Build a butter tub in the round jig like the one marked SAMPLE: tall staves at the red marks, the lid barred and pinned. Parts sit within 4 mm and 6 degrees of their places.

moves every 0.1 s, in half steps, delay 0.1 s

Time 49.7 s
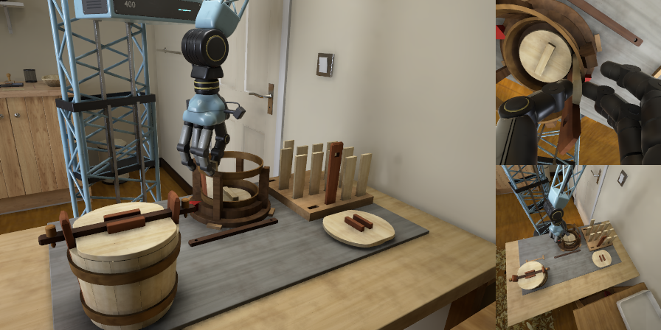C520 R480573463503600505445506417007t500482676i530537678m500512677r470536678e514403505

Rt500502500m500491498
Rt500503500
Rt500492500m500505499
Rt500492498m500505499
Rt500494497
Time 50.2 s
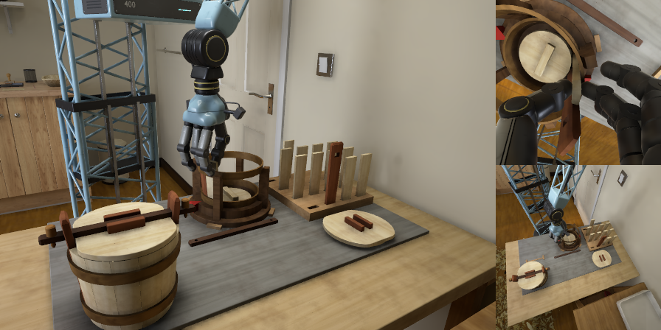C520 R481573463504600505445506417009t500480677i530537678m500512677r470536678e514404504

Rt500494498m500505499
Rt500497500m500507501
Rt500499501m500509501
Rm500508502
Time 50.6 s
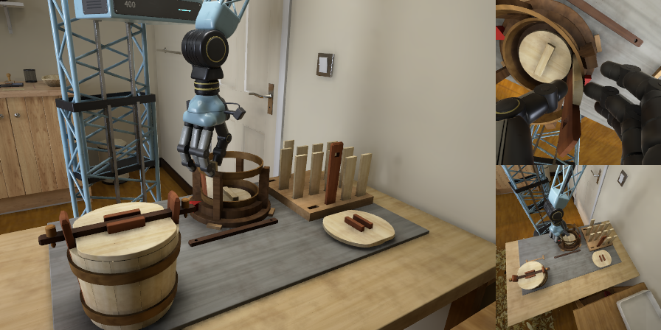C520 R481573463504600505445506417022t500473674i530537678m500519676r470536678e514404504

Rt500501501
hold
hold
hold
R498486499
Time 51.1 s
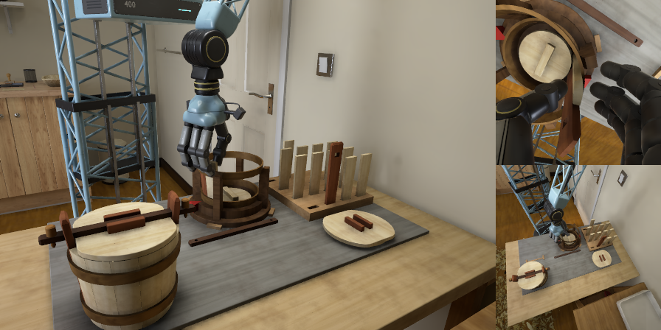C520 R481573463504600505445506417030t500473676i530537678m500526678r470536678e514404504

R497470497500498500500
R497444497498492501500
R498422501499484502500e487434535
R507402504499470502500e483414552
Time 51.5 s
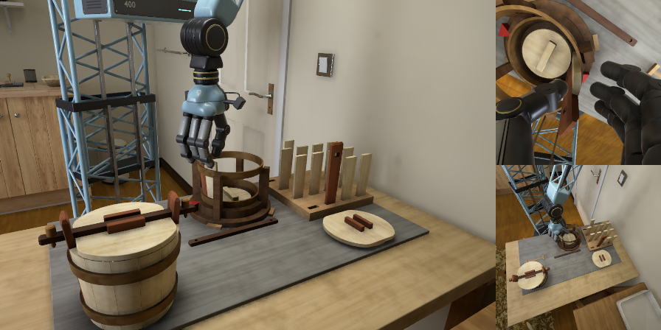C520 R480565462503600504448505415030t500473676i530537678m500526678r470536678e512398506

R518398514497460503500e478410564
R542422530496454501500e489428578
R561458547497452503500
R584496562497454503500
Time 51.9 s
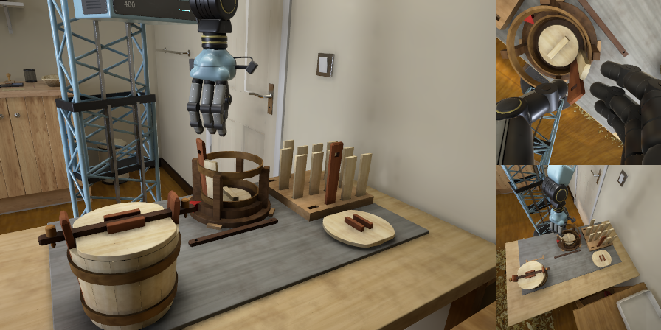C520 R486547466502600503474503404030t500474676i530537678m500526678r470536678e509381519

R599522572496456501500e525510582
R602536575496458501500e529524581
R600538576496458499500e526526578
R600536576496458499500e522526573
